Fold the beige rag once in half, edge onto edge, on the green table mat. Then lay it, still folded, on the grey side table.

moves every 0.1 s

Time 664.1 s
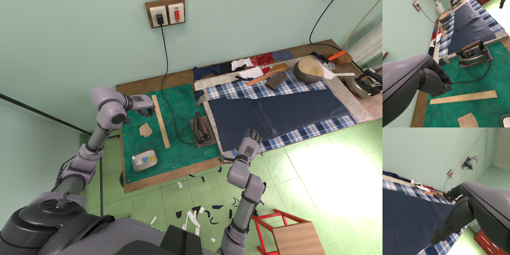C569 R566661291528584547546445570096t515488623i526605624m505606625r484606622l460602603e530652172 L448643321496600497421495439000t515459624i521449625m505450625r489449621l471448609e391636251

L505494499
hold
hold
hold
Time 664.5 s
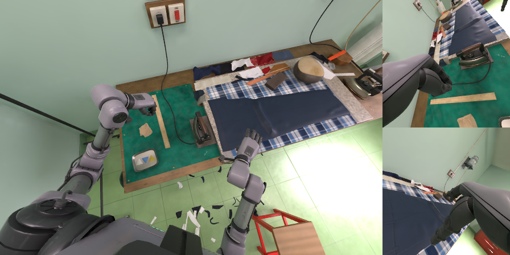C569 R566661291528584547546445570096t515488623i526605624m505606625r484606622l460602603e530652172 L449641320496600497422495438000t515459624i521449625m505450625r489449621l471448609e394637252

hold
L491519504500501501500t501498499i500501500m500499500r500498501l500498501
L482537509t500506500i501492501m500490501r499491501l498492501
L479542510500501500500t500516500i502484500m500485500r499484501l497483501
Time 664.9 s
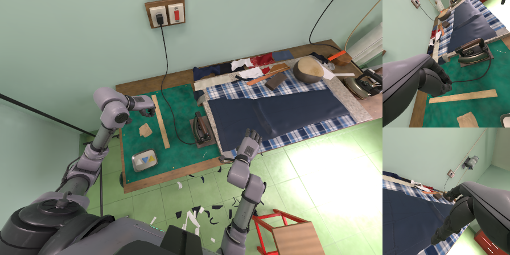C569 R566661291528584547546445570096t515488623i526605624m505606625r484606622l460602603e530652172 L445649322495600496421494439000t515460624i521447626m505447625r489446622l470445610e390636249

L479541510500502500500t500518500i502482500m500483500r498483500l497487500
L479542510500502500500i501487499
L479543510m500493500r499494499l499494499
L479542510500501500500
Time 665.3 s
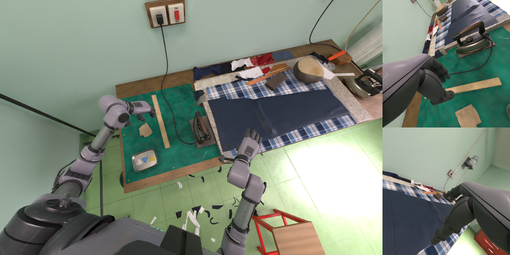C569 R566661291528584547546445570096t515488623i526605624m505606625r484606622l460602603e530652172 L436668327495600496420494440032t515477624i523430625m505431625r487430622l467431610e385635244

L480541510500502500500i500499500m500498500
L479541510501502501500
L480541510501502501500
L480542509
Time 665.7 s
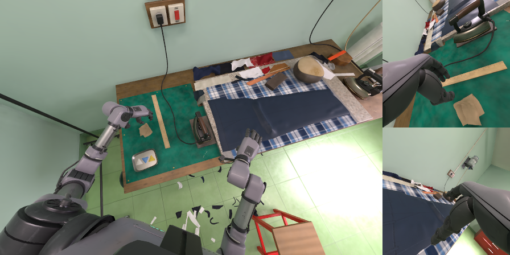C569 R566661291528584547546445570096t515488623i526605624m505606625r484606622l460602603e530652172 L428684331495600496418493443034t515478624i523429625m505429625r487429621l467428609e388637243

L479542510500501500500
L480541510500502500500
L481538509
L489523505
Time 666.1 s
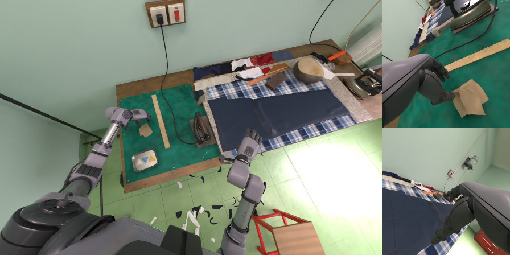C569 R566661291528584547546445570096t515488623i526605624m505606625r484606622l460602603e530652172 L418705336495600496417494445034t515478624i523429625m505429625r487429621l467428609e393639248

L496508502500500501500
hold
L500499500
L501500498501500500500
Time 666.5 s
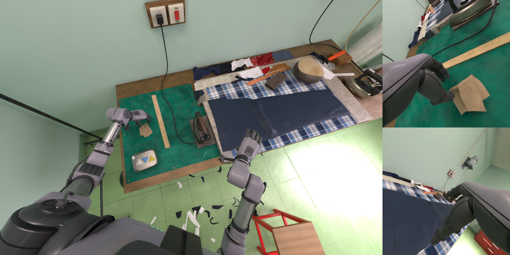C569 R566661291528584547546445570096t515488623i526605624m505606625r484606622l460602603e530652172 L417707336494600496417493445034t515478624i523429625m505429625r487429621l467428609e394639248

L505506493502500499500
L509511487503500498500
L510514485503500498500
L508514488503500498500
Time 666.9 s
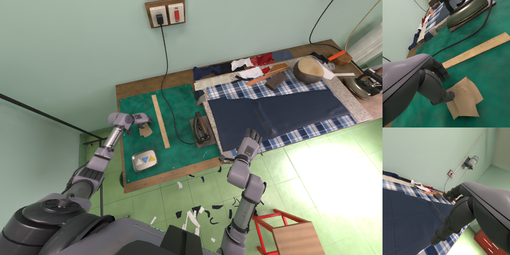C569 R566661291528584547546445570096t515488623i526605624m505606625r484606622l460602603e530652172 L420711332496600499417497445034t515478624i523429625m505429625r487429621l467428609e394641243

L505512493
L503510495
L502510497
L501509499
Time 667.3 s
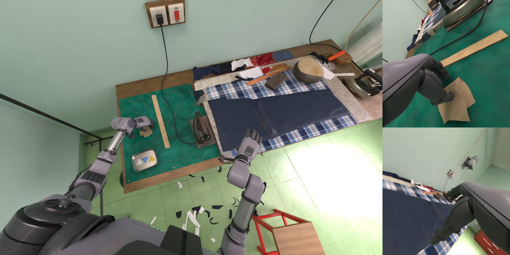C569 R566661291528584547546445570096t515488623i526605624m505606625r484606622l460602603e530652172 L421716329498600501417498445034t515478624i523429625m505429625r487429621l467428609e396642241

L500506501
L500505501
L500503500
L500502499
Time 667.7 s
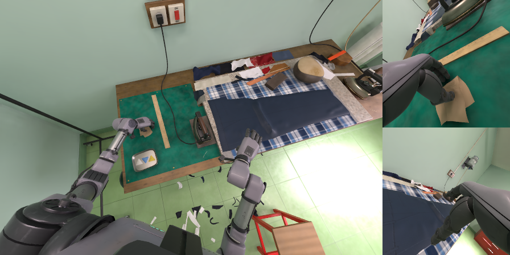C569 R566661291528584547546445570096t515488623i526605624m505606625r484606622l460602603e530652172 L421718330498600501417499445034t515478624i523429625m505429625r487429621l467428609e398643242

L500502499
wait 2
L499502499t500497501i500502501m500504500r500503500l501504500
Lt500493500i499506500m500507500r501506500l501507500
L498502498t500490500i499509500m500510500r501509500l502510500
L498502497500500500500t500488500i499511500m500505500r501510500l502510500
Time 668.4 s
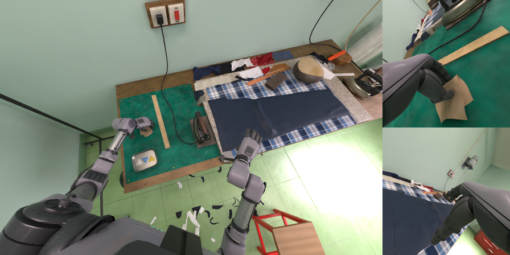C569 R566661291528584547546445570096t515488623i526605624m505606625r484606622l460602603e530652172 L421718330497600501417499445023t515473624i522434625m505435626r488434621l468434609e397643241

Lt500496500i500505500m500506500r500504500l501504500
L500502499t501496500i500505500m500505500r500504500l501503500
L500502499t501498499m500501499r500504500l501503500
Lt501493498i500504499m500500499r501506500l501505500
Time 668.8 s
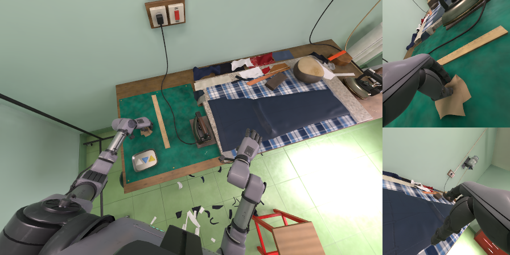C569 R566661291528584547546445570096t515488623i526605624m505606625r484606622l460602603e530652172 L421718329497600501417499445012t515468625i521441626m505441625r488441621l469440609e397642241

Lt501488497i500506498m500501499r500505500l501505500
Lt501489497i499506498m500503499
Lr500502500
hold
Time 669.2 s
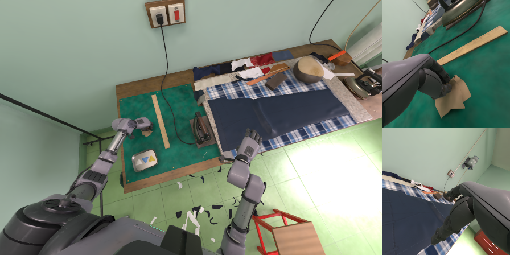C569 R566661291528584547546445570096t515488623i526605624m505606625r484606622l460602603e530652172 L421718329498600501417499445001t515459622i521444625m505442624r489446621l470445609e397642241

hold
Lr500501500
Lt501497499l500501500
Lt501498500i500503499m500501500
Lt500499500i500502499
Lt500499500
Li500502500
Lt501500500
L499499499
L496493498r500501500
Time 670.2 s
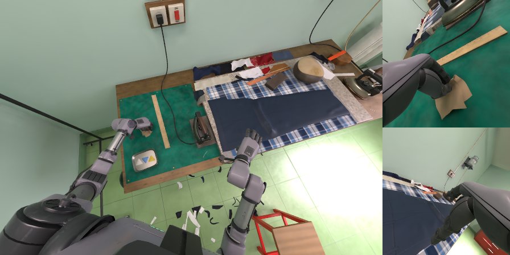C569 R566661291528584547546445570096t515488623i526605624m505606625r484606622l460602603e530652172 L420718329498600501417499445002t515460623i521445625m505442625r489447622l471446609e397642241

L494485497t500499500l500501500
L493477496
L495473495
L499470496
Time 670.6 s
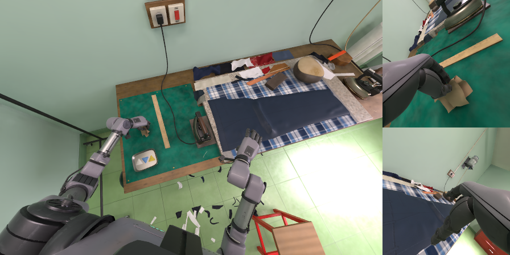C569 R566661291528584547546445570096t515488623i526605624m505606625r484606622l460602603e530652172 L418709327497600501417499445002t515461623i521445625m505442625r489448622l471447609e389638238

L504469497499500499500m500501500
L509466498498499499500
L511468498498498499500
L508480499r500501500
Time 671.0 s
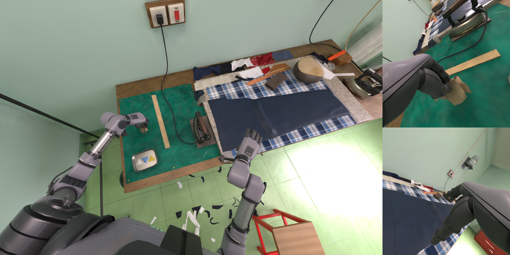C569 R566661291528584547546445570096t515488623i526605624m505606625r484606622l460602603e530652172 L421694326498600500418498443002t515461623i521445625m505443625r489448622l471447609e381633237

hold
hold
hold
L500500500
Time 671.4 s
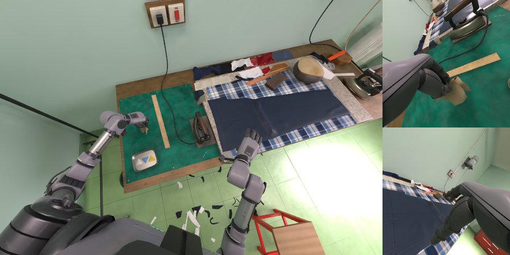C569 R566661291528584547546445570096t515488623i526605624m505606625r484606622l460602603e530652172 L422693326499600499418498443002t515461623i521445625m505443625r489449622l471447609e381633237

hold
hold
hold
hold
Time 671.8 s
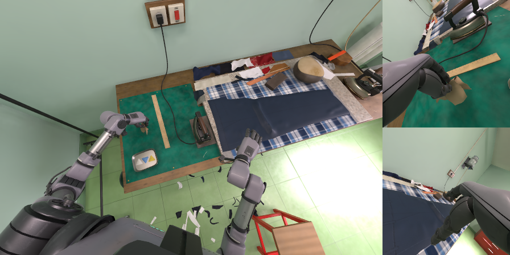C569 R566661291528584547546445570096t515488623i526605624m505606625r484606622l460602603e530652172 L422693326499600499418498443002t515461623i521445625m505443625r489449622l471447609e381633237

hold
hold
hold
L508483499
L517466497499499501500
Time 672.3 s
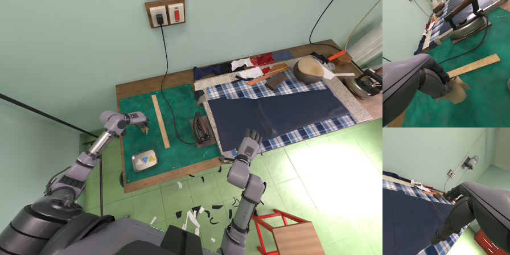C569 R566661291528584547546445570096t515488623i526605624m505606625r484606622l460602603e530652172 L422692326499600499418498443002t515461623i521445625m505443625r489449622l471447609e380632237

L521460496499498501500
L521461496
L520462496499499500500
L520462497499498500500
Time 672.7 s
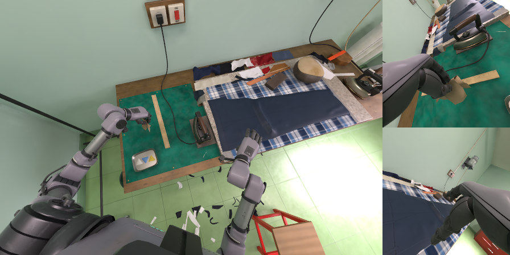C569 R566661291528584547546445570096t515488623i526605624m505606625r484606622l460602603e530652172 L432673324497600498419497441002t515461623i521445625m505443625r489449622l471447609e379630239

L521461497
L521462496499499501500
L521460496499499501500
L521461497499498500500
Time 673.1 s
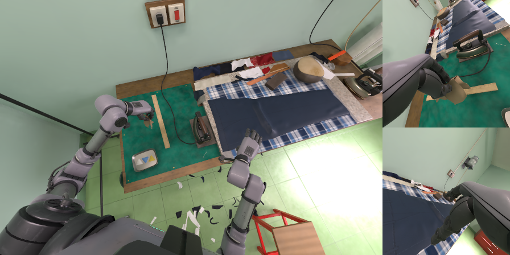C569 R566661291528584547546445570096t515488623i526605624m505606625r484606622l460602603e530652172 L441656322496600497421496439002t515461623i521445625m505443625r489449622l471447609e383632244

L521461497
L519464497499499501500
L511478498
L504493499
